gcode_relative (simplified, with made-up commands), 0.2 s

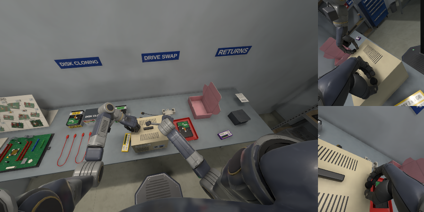R 447 -112 994, -1 0 -100, 95 -30 -1, 22, tips 15 30 124, 23 67 125, 6 66 125, -10 40 65, -21 39 59. L 455 107 994, 0 0 -100, 24 97 0, 25, tips 15 -27 125, 24 -67 125, 7 -66 125, -10 -41 66, -22 -40 59. Base. Head -10 52. Camera 108 -13 1679, 60 -11 -79, -17 -98 0

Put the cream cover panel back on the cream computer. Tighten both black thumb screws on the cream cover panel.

T1 G91 G1 X1.7 Y0.6 Z0.9 A0.0 B-0.3 C13.8 S24.0
T1 M100 (thumb) -0.6 -6.3 1.5
T1 M100 (index) 0.1 1.9 0.8
T1 M100 (middle) 0.2 2.9 0.7
T1 M100 (ring) 0.0 -0.3 1.5
T1 M100 (little) 0.1 -0.2 1.5
T2 G91 G1 X-0.2 Y-0.5 Z0.4 A-0.1 B-0.3 C14.0 S24.0
T2 M100 (little) 0.4 1.1 1.5
